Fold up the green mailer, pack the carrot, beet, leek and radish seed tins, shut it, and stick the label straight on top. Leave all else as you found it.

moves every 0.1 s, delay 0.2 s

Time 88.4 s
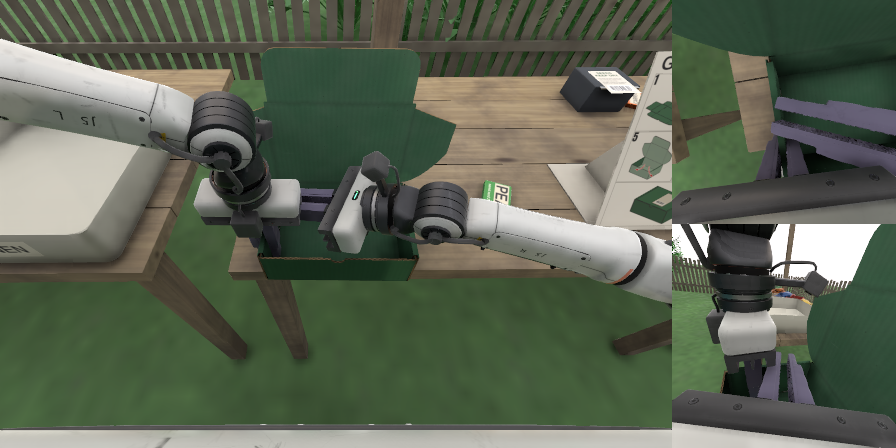C552 R474590328410529533534500594012e605570279 L474611316500600509600500500008e409512291 E500553

R501507500 L500500500500500499506
R500513500
R501517500 L500501501e502497500
R501520500 L501501501e503496500
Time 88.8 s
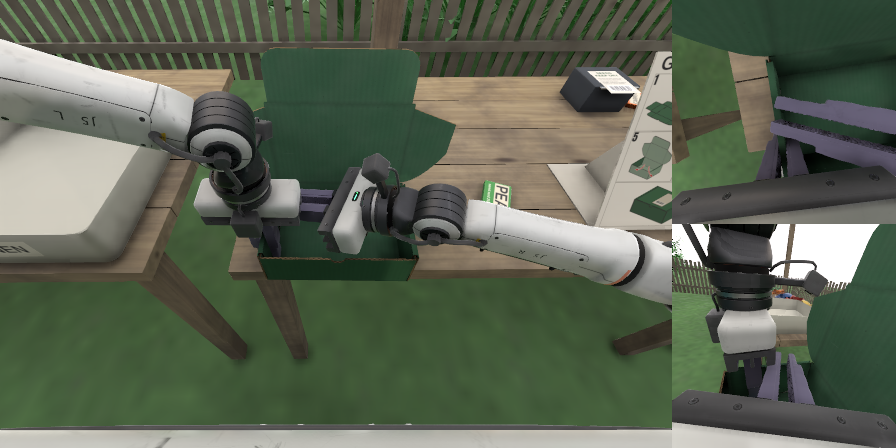C552 R474591328410528533534500594012e605570279 L474612316500600508600500500008e409513291 E500553

R502523501 L501502501e503500501
R501526501 L501503501
R501529501 L501505501
R501532501 L501506501
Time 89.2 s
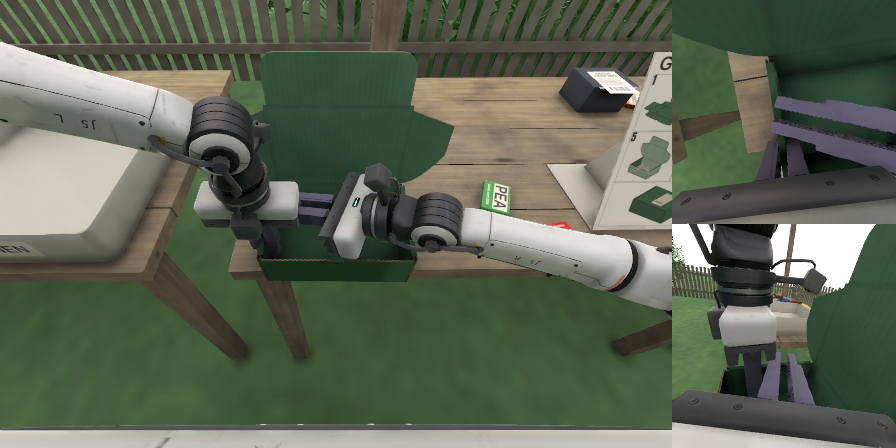C552 R474592329409524533534499594012e605571279 L474612317500600509600500500009e409512292 E500553

R501532501 L501506501
L501506501
R503532501
hold
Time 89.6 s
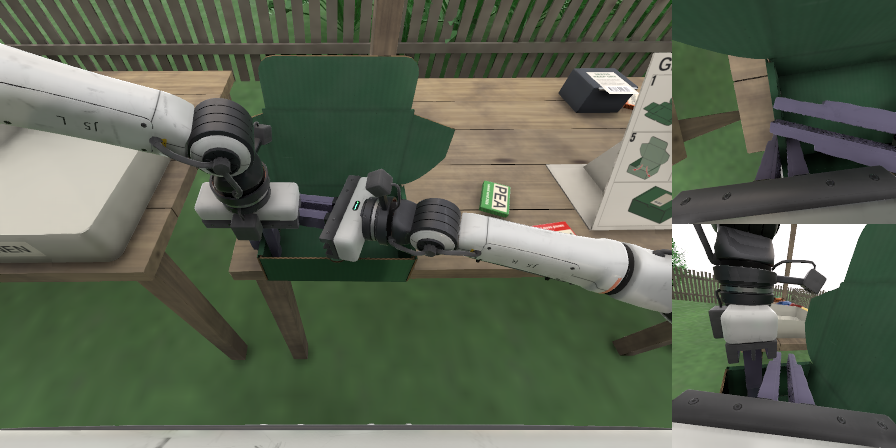C552 R474592329408521533534499594012e605572279 L474613317500600509600500500009e409512292 E500553

R503528500 L501505501
R503510500 L501500501
R506490501496501491507 L501496502
R520479498495501488500e514473506 L501495510500500500500
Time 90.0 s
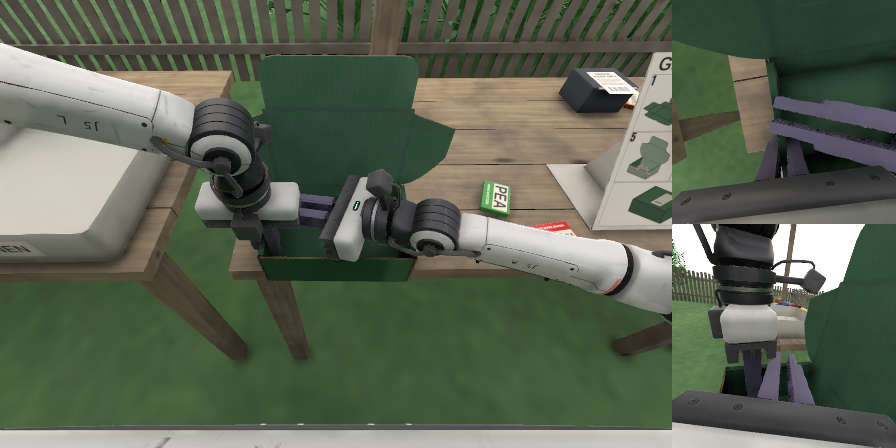C552 R474592329408523533534500594012e605572279 L474612317500600509600500500009e409512292 E500553

R534474494495502486514e524458504 L500496517
R543481492494503485500 L499499519
R546483491493502484508 L497504520
R549489492493502483500 L499504521
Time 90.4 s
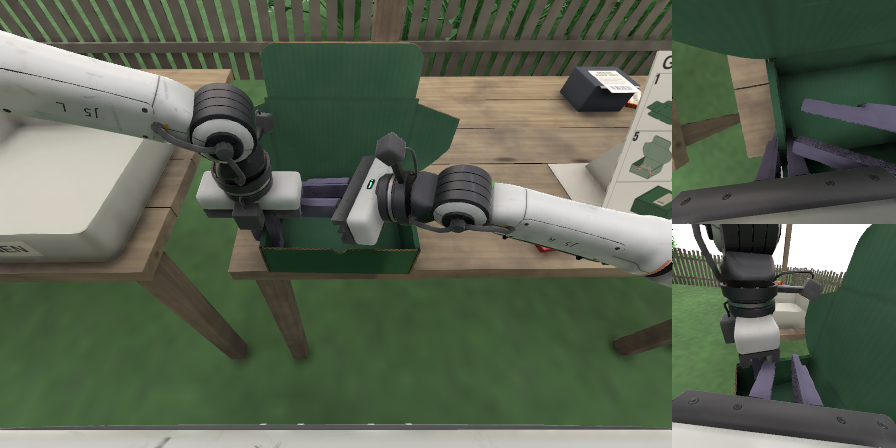C552 R485585327415541534537500593026e614558278 L475609322502600510600498499009e409512291 E500553

R547490492493502484508 L500502520500500500519
R543494494493502484500 L500500512
R540496496493501483506 L500500504
R535499498492499483500
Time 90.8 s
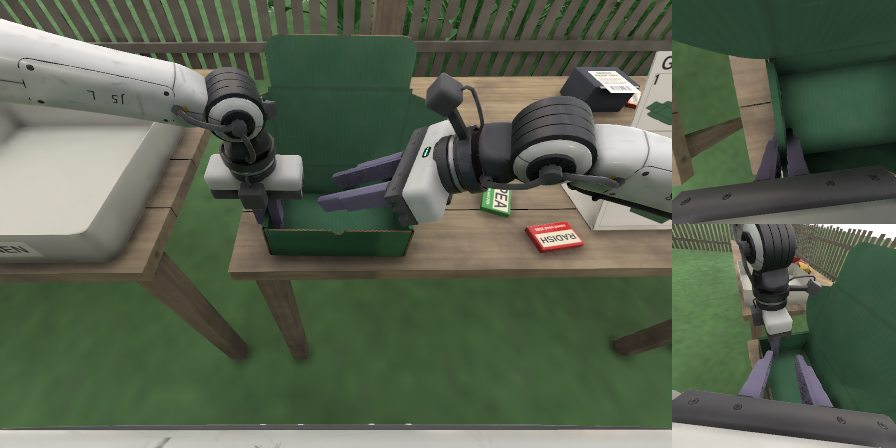C552 R508579323431566531541500591042e623544274 L474611330500600508600500500009e413514293 E500553

R530501500492498483506 L500496500
R527503501493497483500 L500478500
R525504501493497484506 L500458500
R525504501493497484500e489485513 L500448499
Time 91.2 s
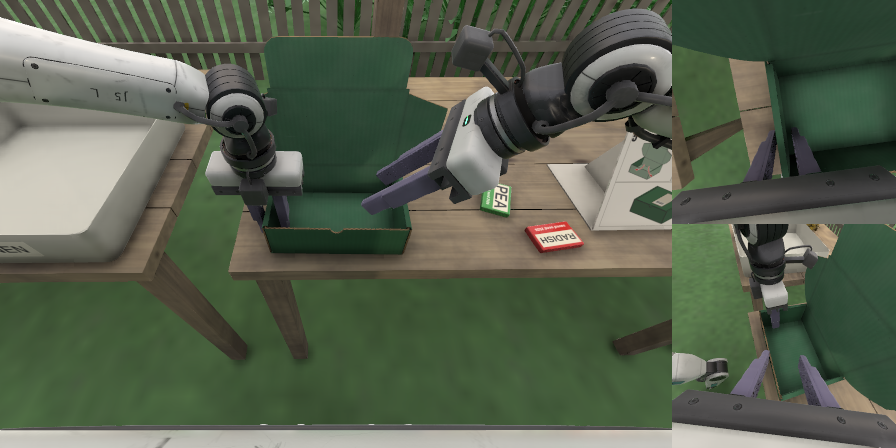C552 R520578323448582523539499592054e622537276 L474609330500600508600500500028e412512292 E500553

R523504502494497484500e488485512 L500451499e498487494
R514502501496498490500 L500471500e501485494
R504501501 L499492500e503488496
Le502496499
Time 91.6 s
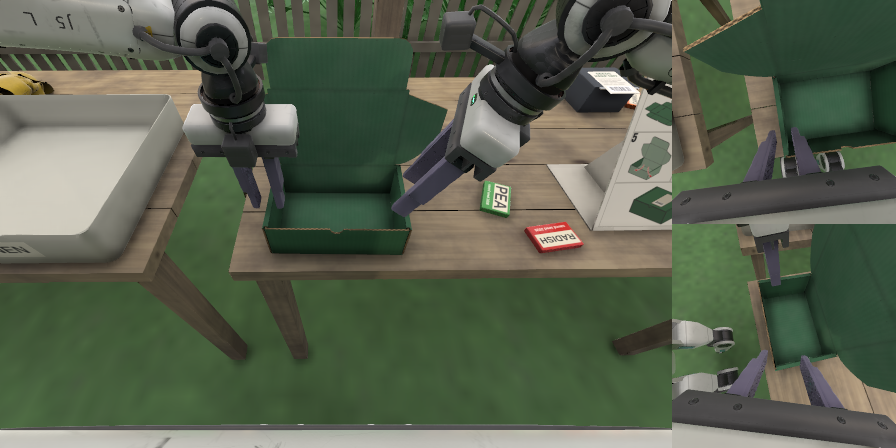C552 R530580323467594513535500594060e617532281 L474588330501600509600500500028e410504289 E500553

L500501500
R502498500501500500500 L497501498
R514486501505501497500 L484500487
R527472502510502494500 L469499475
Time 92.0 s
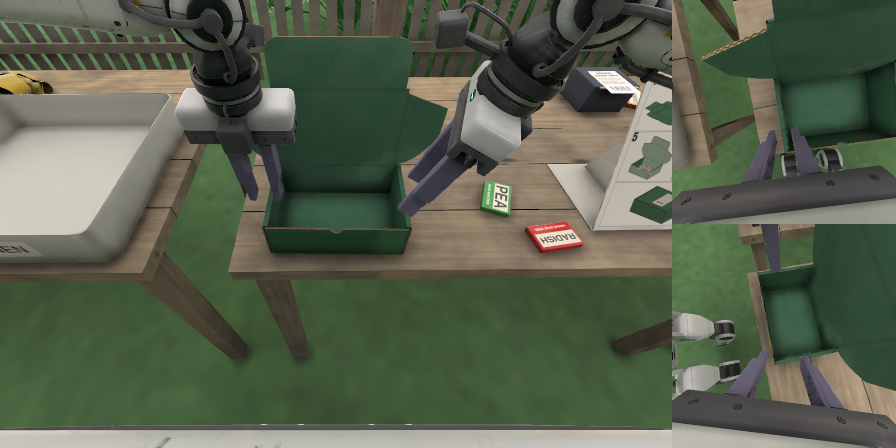C552 R531579323468594512534500594060e617532281 L474588330500600509600500500028e410503288 E500553

R532465501512502493500 L463499469
R533465502512502493500 L462499469
R533466503512502493500 L462499469
R533465502513503493500 L462499469
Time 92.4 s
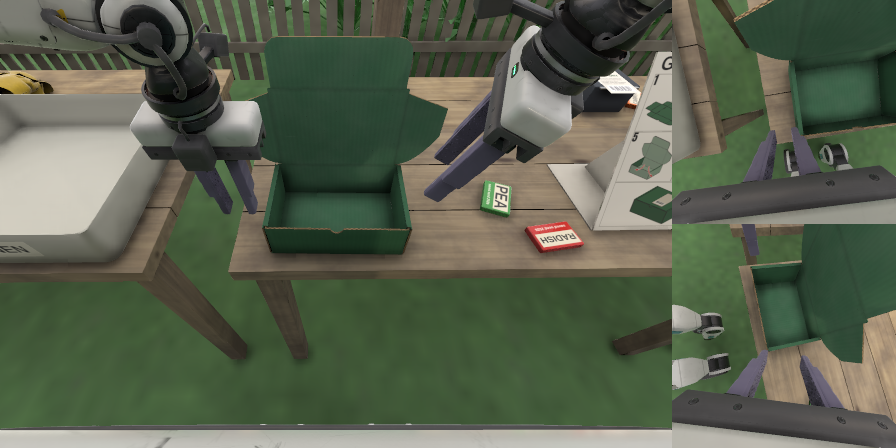C552 R542568324476593526536483592060e624526273 L461587320501600509600499500028e394504277 E500553

R533464502513503493500 L463499469
R533465502512502493500 L462499469
R533465503512502493500 L462500469
R533465502512503493500 L465500471
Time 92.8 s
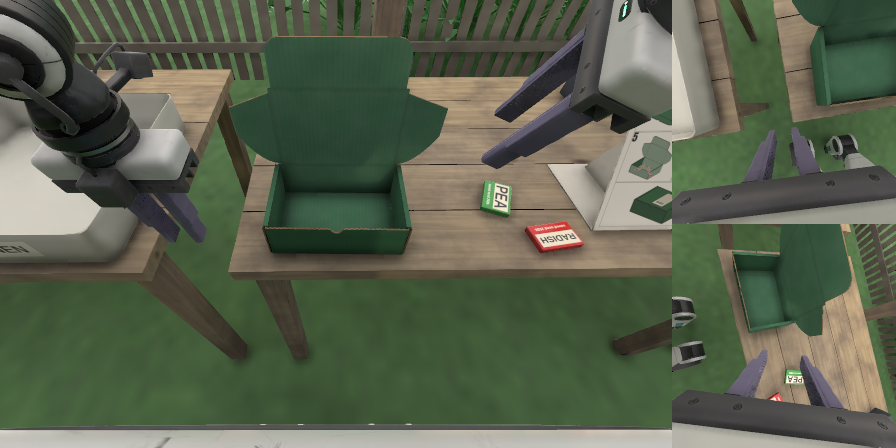C552 R559550325488587547537460584060e629522264 L442587304501600510600499500028e378510260 E500553

R534465502512503493500 L478499482
R532467502511503493500e508495482
R520481502507502496500
R506494501
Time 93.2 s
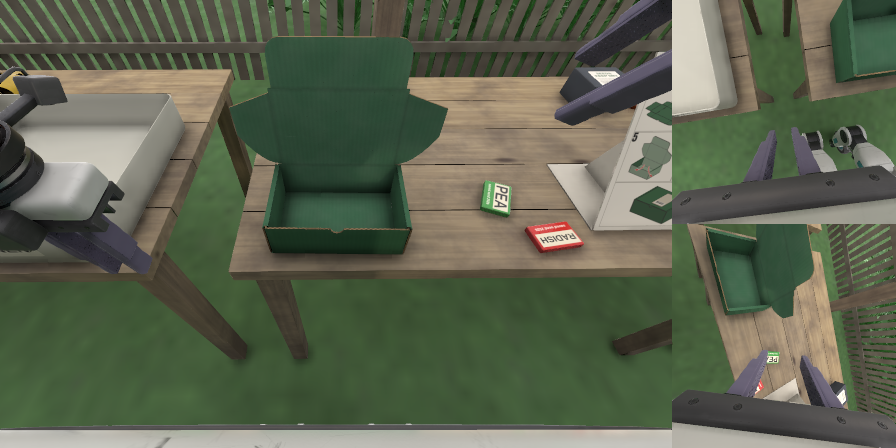C552 R573534326498578563535442573060e633520256 L433586296501600509600499500028e370518247 E500553

L499501500500499501500
hold
hold
hold
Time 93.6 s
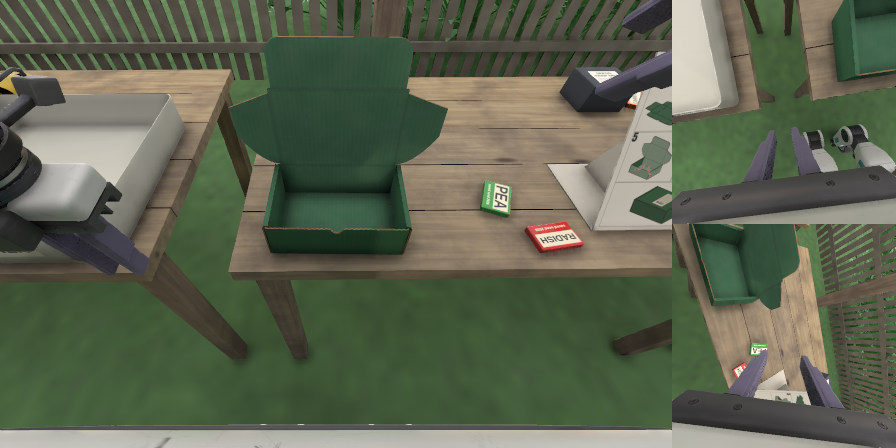C552 R575533326500576565534440572060e634519255 L433587296500600509600500500028e371517248 E500553

B500500505
B500500515
B500500526
B500500536
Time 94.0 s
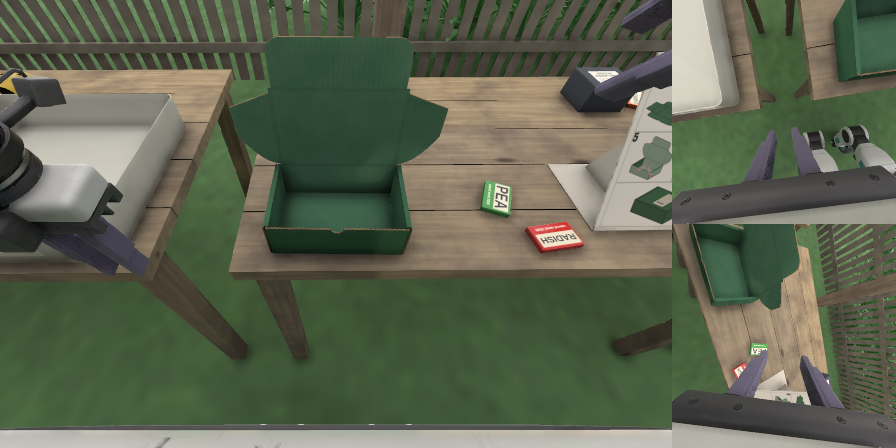C552 R575533326500576564535440572060e633519255 L433587296500600509600500500028e370517248 E500553

R499500501 B500500545
B500500553
B500500560
L499500499 B500500567
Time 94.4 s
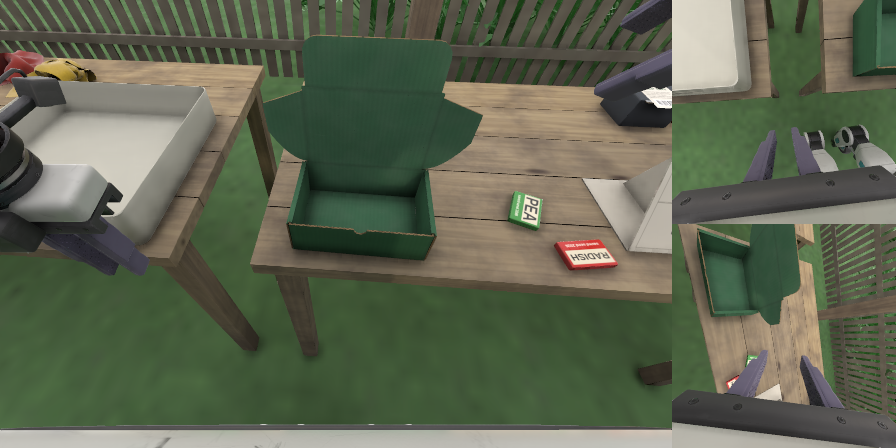C552 R574533327500577564534440572060e633519255 L433587296500600509600500500028e371517248 E500553

B500500572
R499500500 B500500575
B500500577
B500500578
